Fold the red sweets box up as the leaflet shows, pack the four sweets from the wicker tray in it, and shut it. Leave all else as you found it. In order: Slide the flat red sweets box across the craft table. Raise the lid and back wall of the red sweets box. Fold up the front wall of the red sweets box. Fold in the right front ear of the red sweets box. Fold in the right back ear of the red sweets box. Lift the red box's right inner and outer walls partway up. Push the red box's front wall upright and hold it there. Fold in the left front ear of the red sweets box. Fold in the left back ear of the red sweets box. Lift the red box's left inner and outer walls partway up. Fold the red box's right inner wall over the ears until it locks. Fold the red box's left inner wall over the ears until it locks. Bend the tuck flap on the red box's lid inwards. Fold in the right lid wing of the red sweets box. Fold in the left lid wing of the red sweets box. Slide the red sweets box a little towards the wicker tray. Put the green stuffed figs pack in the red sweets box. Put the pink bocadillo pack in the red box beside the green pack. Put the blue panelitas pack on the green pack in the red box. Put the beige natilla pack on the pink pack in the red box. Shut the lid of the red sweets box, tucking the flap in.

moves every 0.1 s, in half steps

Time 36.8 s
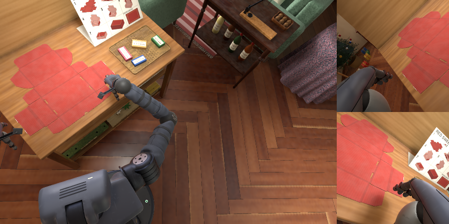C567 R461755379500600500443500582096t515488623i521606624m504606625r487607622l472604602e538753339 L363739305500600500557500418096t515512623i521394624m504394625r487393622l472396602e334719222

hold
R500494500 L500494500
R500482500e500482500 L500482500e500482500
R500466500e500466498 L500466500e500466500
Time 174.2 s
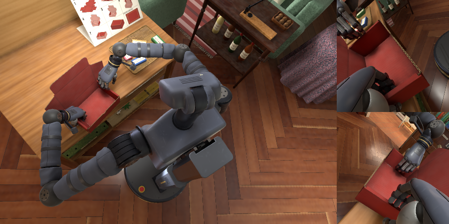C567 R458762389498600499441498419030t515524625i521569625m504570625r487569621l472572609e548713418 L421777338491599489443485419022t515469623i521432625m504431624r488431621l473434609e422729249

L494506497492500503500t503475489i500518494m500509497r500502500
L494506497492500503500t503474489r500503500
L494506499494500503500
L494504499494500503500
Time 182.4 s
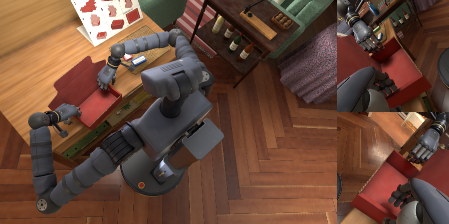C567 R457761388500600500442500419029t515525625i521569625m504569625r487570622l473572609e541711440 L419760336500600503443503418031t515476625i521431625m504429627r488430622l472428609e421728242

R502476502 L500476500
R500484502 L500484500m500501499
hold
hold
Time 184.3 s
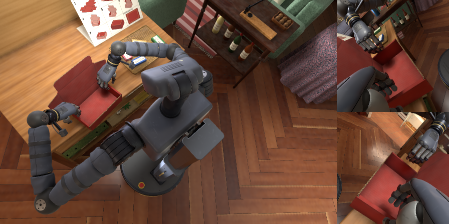C567 R457758388500600500442500419029t515525625i521569625m504569625r487570622l473572609e541733431 L419756336500600503443502418030t515476625i521431625m504431625r488430622l472428609e420726242

Re483570446
Re480566440
Re476562435
Re473558431
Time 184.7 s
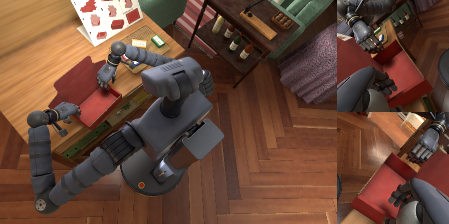C567 R457758388500600500442500419030t515525625i521569625m504569625r487570622l473572609e537748419 L419756336500600503443502418030t515476625i521431625m504431625r488430622l472428609e420726242

Re469550427
Re466542422
Re476526443
hold
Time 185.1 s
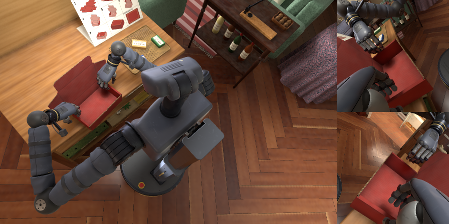C567 R457758388500600499442500419030t515525625i521569625m504569625r487570622l473572609e531757404 L419756336500600503443502418030t515476625i521431625m504431625r488430622l472428609e420726242

hold
hold
R500474500t500495500i500505500m500505500r500505500l500505500e496482524 L502478500t500505500i500495500m500495500r500495500l500495500
R500446500500502500500e493462550 L506460503
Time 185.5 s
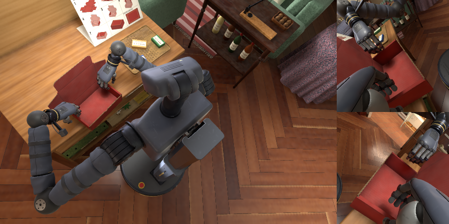C567 R457756388500600500442500419031t515524625i521570625m504570625r487571622l473573609e530755405 L419754336500600503443502418032t515477625i521430626m504430625r488429622l472427609e420726242

R500420500500512502500e494446564 L524470525494494501500
R498408498498524504500t500498500e497438568 L545494551487486505500
R496410496495538508500e504440561 L558514566485484507500
R494420495495548510500e511448551 L559532568485484507500
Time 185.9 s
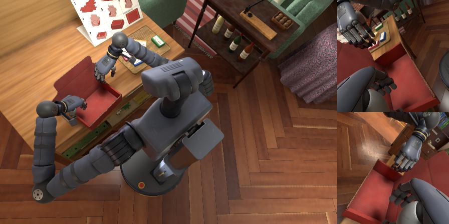C567 R457740388498600500432499427039t515520625i521574625m504574625r487575622l473577609e530743419 L426751343498600497449496414040t514481625i521426626m504426625r488425622l472423609e415730254

R493426493493554509500e509448545 L547556553489486505500
R493428491493554509500e499452534 L531578531494492503500
R493428489495554510500 L515592512
R493430491495554510500e476450514 L504594502500498500500
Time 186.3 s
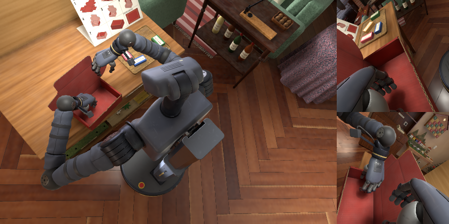C567 R455722386490599498408490463039t515520625i521574625m504574625r487575622l473577609e529733426 L435768352495599489456488411040t515481625i521426626m504426625r488425622l472423609e417739263

R489432493495554510500e476438518 L500574498
R484438496497554508500e472426517 L500548500
R474446497497554508500e468414515 L500534500
R464454498499556508500e467408511 L500528500
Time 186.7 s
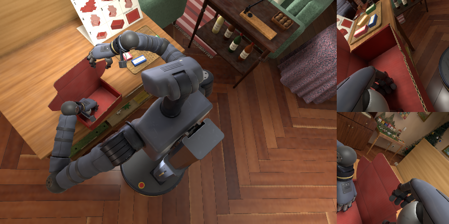C567 R451709385483599501401483503039t515520625i521574625m504574625r487575622l473577609e523717430 L435780352495599489456488411040t514481625i521426625m504426625r488425622l472423609e421743260

R454464499499556506500e466406503 L500516498
R445474503499554506500e465406492
R441492506501550506500e465416484 L498514496i500497501m500498501
R445510508501546506500e468434483 Lm500497501
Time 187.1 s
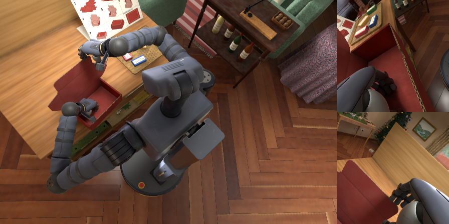C567 R440703386481598509411479541040t515520625i521574625m504574625r487575622l473577609e516698429 L435780353496599490456489411038t515481625i521428625m504428625r488425622l472423609e421742259

R461534508502528504500e489458493 Li500496501
R477550508502510502500e506486505 Lm501496501e502508500
R491538507 Li500495501
R498514504500500502500
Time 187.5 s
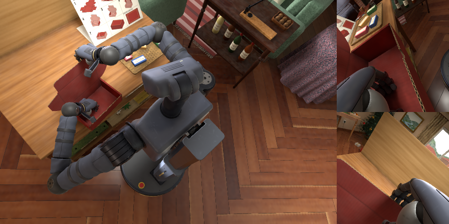C567 R435711387480597513418476552040t515520625i521574625m504574625r487575622l473577609e515693428 L435780353496599491456490411039t515481625i521428625m504427625r488425622l472423609e421743259

Lm500496501
Li501494502
Lm500496501
Li501494502
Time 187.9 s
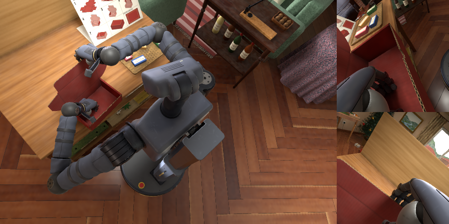C567 R435711387479597513418476552040t515520625i521574625m504574625r487575622l473577609e515693428 L435780353496599491456490411040t515481625i521428625m504425625r488425622l472423609e421743259

R498500504 Li500493501
R496500504 Li500492501
Lm499498501
Li500491501
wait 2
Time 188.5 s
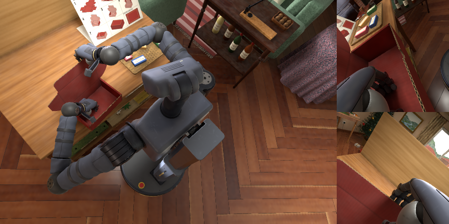C567 R434711388479597513418476552040t515520625i521574625m504574625r487575622l473577609e515693428 L435780353496599491456490411040t515481625i521428625m504424625r488425622l472423609e421743259

R494514503498500496500t500509500i500492500m500492500r500491500l500493500 L498518498i501490501m500499501
R491526507497500494500t500513500i500488500m500489500r500488500l500489500
R489532507495500493500t500513500i500488500m500489500r500488500l500489500
R489532507495500493500t500503499i500498499m500499500r500495500 Li501489501
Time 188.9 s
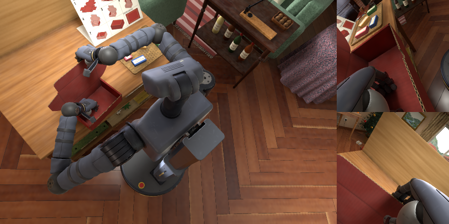C567 R433714388482598511417479552022t515529625i521566626m504566625r487566622l473568609e515695428 L435780353496599491456490411040t515481625i521428625m504425625r488425622l472423609e421743259

R489528505t501513496i500493498m500497499r500495500l500494500 L498518496
R491524505500500500500t500502500i500497500m500498500 Li501488501m499499501
R496522504502500502500t501511497i500493499m500496499
R498522504504500504500t502518492i500490496m500494498 Li501487501
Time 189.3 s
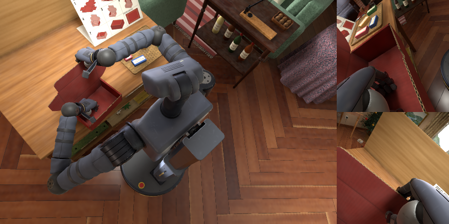C567 R432720389484598510417481552008t515537623i521559625m504562625r487560622l472561609e515699428 L435780353496600491456490411040t515481625i521428625m504425625r488425622l472423609e421743259

R496522502503500506500t500498500i500501500m500501500 Lm499500501
R496520502505500509500t500502499i500497499m500499500r500497500l500497500
R498518502512500517500t501508497i499490497m500498499 Li501487501m500500501
R500510502519500530500t502518493i499489496m500495498e515512510 Li501486501
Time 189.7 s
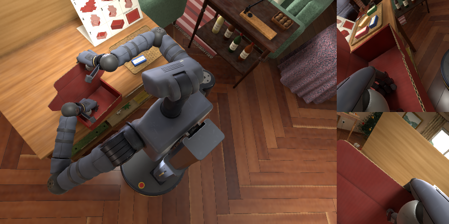C567 R431724389476596516419471551001t516542621i521556624m504559624r487557622l472559609e516702429 L435780353496600491456490411040t515481625i521427625m504425625r488425622l472423609e421743259

R502508500523500534500t502516493i499492497e515514510
R502510500522500536500t502514494m500498500e512518505 Lm500501501
R500510502522500536500t502512495m500499500e510516505 Li500486501
R500510502522500536500t501510496i500493498 Li500485501
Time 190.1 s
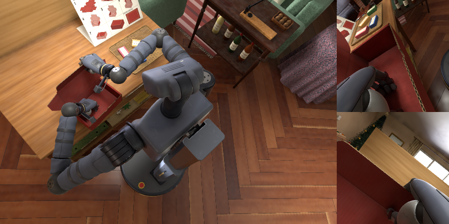C567 R432724389452582530430443544000t515543621i520556624m504557623r487556622l472558609e518704430 L435780353495600491456490411040t515481625i521427625m504425625r488425622l472423609e421743259

R502510502522500538500t501509497i500494498m500500501
R504512500522500538500t501507498i500495499 Lm500502501
R506512499524500539500t501505498i500496499m500501500e502524496
R504512500524500539500t501503499i500497499m500501500l500499500e499520494
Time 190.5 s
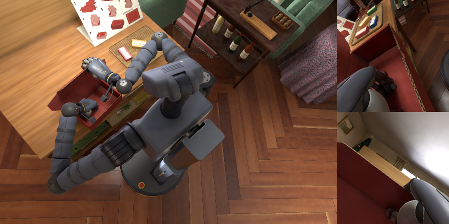C567 R432725389433560543449420532000t515543622i520557624m504557624r487556622l472558610e519709430 L435780353495600491456490411041t515481625i521426625m504425626r488425622l472423609e421743259

R491514511522500538500t501502499i500498499m500502500e501530492 Li500486500m500502500
R476518520522500538500t501502500e507550491
R469522525522500536500t501503499e505548488 Lm500502500
R465524529521500534500t501506498i500497499m500499500e497534486 Li501487501
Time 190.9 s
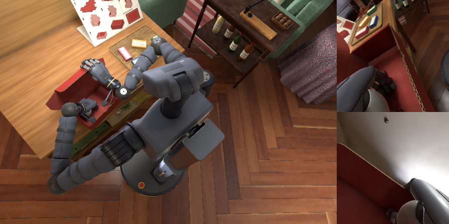C567 R430726391421536550469407519001t515542622i520557624m504559624r487556622l472558610e519717428 L435780353495600491456490411041t515481625i521425625m504425625r488425622l472423609e421743259

R459528532517500528500i500496499r501497499e491522485
R454532536514498522500i500494499l500498499e488518483
R456530534507500513500i500493498r501495498l500497499e487514485
R465528529m500498499l500496499e489510487 Lm501501500
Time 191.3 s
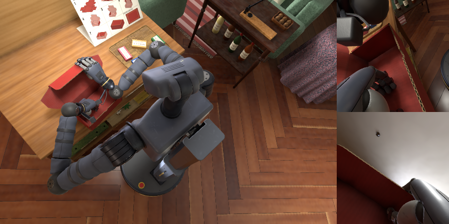C567 R421730397416515553487401507000t516545621i521558625m504559624r487558622l472560610e517721425 L435780353496600491456490411041t515481625i521425625m504426625r488425622l472423609e421743259

R478520518t500502500 Li501488501
Rt500500501
R495506506l501496499
Rt500499501i500494498
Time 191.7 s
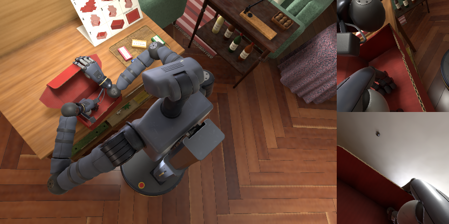C567 R418732399416514552488401507000t516545621i521558625m504559624r487558622l472559610e517721424 L435780353496600491456490411040t515481625i521425625m505427625r488425622l472423609e421743259

R498506504498502500500i500496499m500499500r500497499l501497499 Lm499499500
R506498497493502491500i500499500r500499500l500499500
R515488489488502483500t500499500i500501500m500501500r500501500l500501500 Li500489502
R522484486486502478500t500498500i500502500m500502500r500502500l500502500 Lm500499500
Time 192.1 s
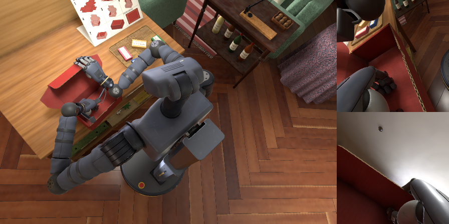C567 R421730397418524551480403513001t516544621i521560626m504560625r487559623l472561610e518720426 L435780353496600491456490411040t515481625i521425625m504426625r488425622l472423609e421743259

R524482486486502478500t500496500i500503500m500504500r500503499l500502500 Lm500499500
R526480485486500478500t500495500i500504500m500505500r500504499l499505500e509478515 Li500489501
R528478483488500479500t500483502i500513499m500512500r501510499l500511499
R531476487488498479500t500476503i499521499m500517501r501515500l498519499
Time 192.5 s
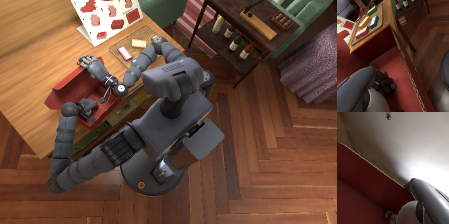C567 R427726393422540549466408521013t515537622i521566625m504566625r487564622l472567610e520716429 L435780353496600491456490411041t515481625i521426626m504425625r488425622l472423609e421743259

R536476498488492479500t500479503i499521499m500513501l500515499
R545474513488484479500t500487501i500509500m500507500r500511500l500509499
R551474529488476479500t500494500i500499500l501503500e589446557
R553480550491470485500e621440560 Li501489500
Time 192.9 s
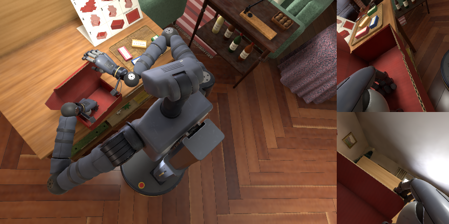C567 R436721395425556536450417524049t515516624i521583625m504579625r488579622l472582609e532708437 L435780353496600491456490411041t515481625i521425626m504425625r488425622l472423609e421743259

R554486564495466491500t500498500i500497500
R555488572497464492500
R553492572495466491500
R541510571481478490500e620478502 Li500490501
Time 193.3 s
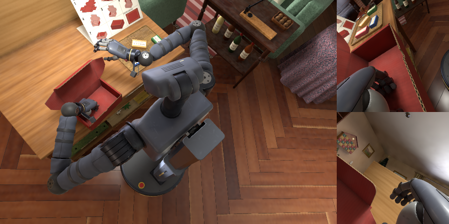C567 R448719408423561515440421512050t515515624i521580625m504579625r488580622l472582609e565699445 L435780353496600491456490411041t515481625i521425625m504426625r488425622l472423609e421743259

R525532571463488486500e587486497
R515546572454494481500
R513552572452498481500
R511552567450500481500
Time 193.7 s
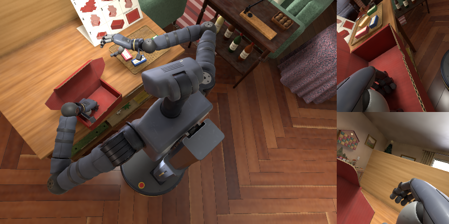C567 R454729423431572487429438534050t515514624i521580625m504579625r488580622l472582609e579697444 L435780353496600491456490411041t515481625i521425625m504426625r488425622l472423609e421743259

R508554563450500479500
R497552550450504479500
R484552537452508479500 Lm501500501
R472552521454512477500 Li501490502
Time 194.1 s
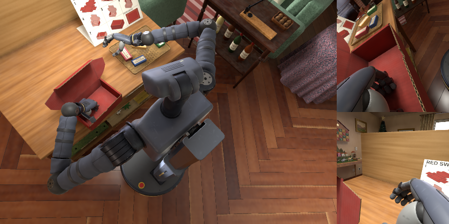C567 R454740432441571462424466555050t515514624i521580625m504579625r488580622l472582609e578693444 L435780353496600491456490411041t515481625i521425625m504426625r488425622l472423609e421743259

R461550508456516475500
R454550497456518473500
R454548493460518476500 Li500490501m500499500
R470530497476512483500
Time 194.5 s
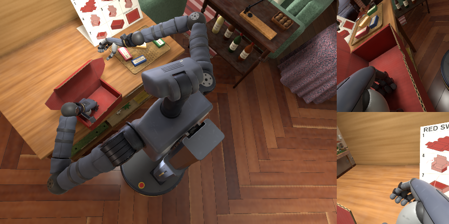C567 R445750430448567447428498569050t515514624i521580625m504579625r488580622l472582609e561686445 L435780353496600491456490411040t515481625i521425626m505426626r488425622l472423609e421743259

R488512501
hold
hold
hold
R498502500 Lm499500500
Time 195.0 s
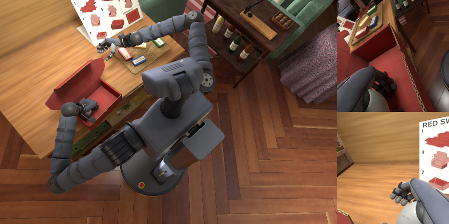C567 R445750431448567447429500570050t515514624i521580625m504579625r488580622l472582609e558684444 L435780353496600491456490411040t515481625i521426626m505426626r488425622l472423609e421743259

R498504500
hold
hold
hold
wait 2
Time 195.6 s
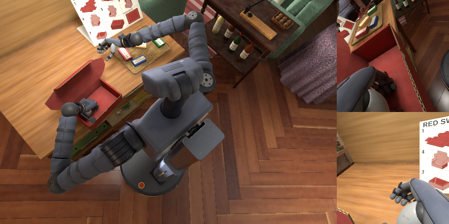C567 R445750430448567447429500570050t515514624i521580625m504579625r488580622l472582609e559684445 L435780353496600491456490411040t515481625i521426626m504426626r488425622l472423609e421743259

Re510520503 Lm500500499
Re516532504
R498502502e516536504
Re516538504 Li500491501e502502500
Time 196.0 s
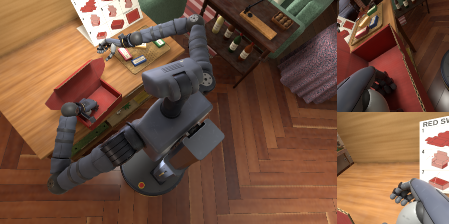C567 R445750430448567447429500570050t515514624i521580625m504579625r488580622l472582609e561690445 L435780353496600491456490411040t515481625i521426626m504426625r488425622l472423609e421743259

Re518544502 Lm500500501e502498502
Re518552500
Re518556498
Re515558495
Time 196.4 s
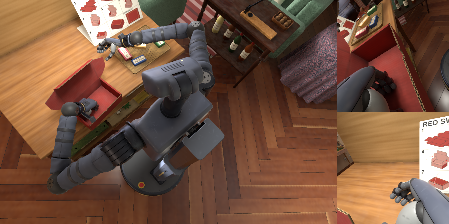C567 R445750430448567447429500570050t515514624i521580625m504579625r488580622l472582609e565700445 L435780353496600491456490411040t515481625i521426625m504426625r488425622l472423609e421743259

Re513558493
Re511544493
Lm501500500
hold
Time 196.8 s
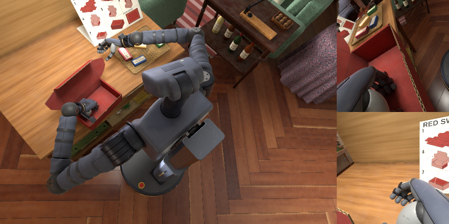C567 R445750430448567447429500570050t515514624i521580625m504579625r488580622l472582609e567709444 L435780353496600491456490411040t515481625i521426625m504426625r488425622l472423609e421743259

hold
R488500479 L498522496
R478500456 L498524496
R473500447500498500500 L498524496i501490501m499500500
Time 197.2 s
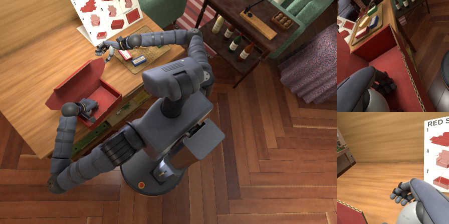C567 R442750424448567447428500570050t515514624i521580625m504579625r488580622l472582609e565711444 L435780353496600492456491411040t515481625i521426625m505426625r488425622l472423609e421743259

R477498447
R503498454 Lm499499500
R531496457
R539498454e530510499
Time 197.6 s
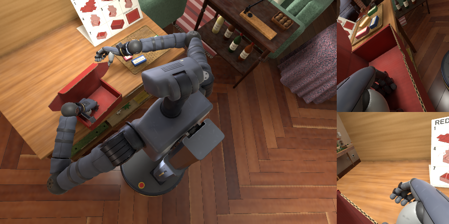C567 R445749414448567447428500570049t515516624i521580625m504579625r488580622l472582609e564714443 L435780353496600492456491411040t515481625i521427625m504426625r488425622l472423609e421743259

R532500447e520510498 Li500489501
R514500441t500497500
R496498439
R478496439t501494500 Li500488502m501498501
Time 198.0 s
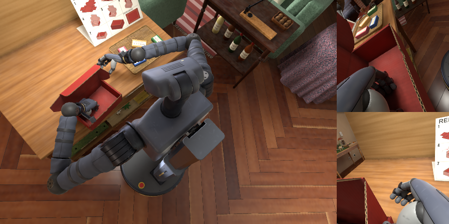C567 R447748402448567447428500570047t513518624i521580625m504579625r488580622l472582609e565718442 L435780353496600491456491411040t515481625i521427625m503426625r488425622l472423609e421743259

R463494448t502493501
R450498459t503494501
R441502470
R435504487e437500490 Li501488501
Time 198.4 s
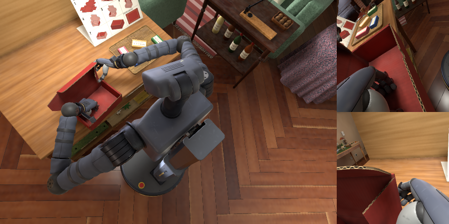C567 R437748394449567446428500569053t514511625i521580625m504579625r488580622l472582609e553722439 L435780353496600492456491411040t515481625i521427625m504426625r488425622l472423609e421743259

R435508505t503500500 Li501487501
R440510516
R446510521t502502500
R453510523t501503500
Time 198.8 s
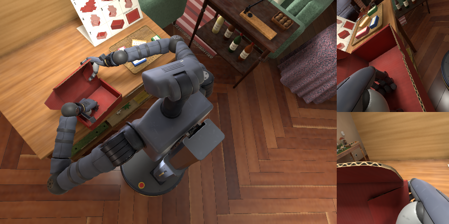C567 R425749397449567446428500569055t516510625i521580625m504579625r488580622l472582609e543721438 L435780353496600492456491411040t515481625i521426625m505425625r488425622l472423609e421743259

R463510524t501504500 Lm499499501
R476508518t501505500 Li500487501
R493506507t501507500 Lm499499500
R521500492t501508500
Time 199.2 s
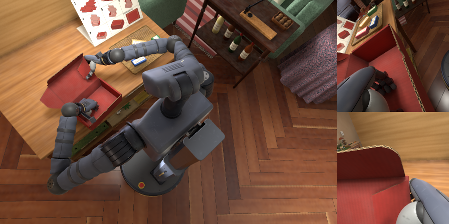C567 R422750399449567446428500569055t516509625i521580625m504579625r488580622l472582609e540720437 L435780353496600492456491411040t515481625i521426625m504425625r488425622l472423609e421743259

R544494486t500509499
R556494500t499508499e551496515 Li501487501
R558496518e560490518
R559498536t499503500e566484519
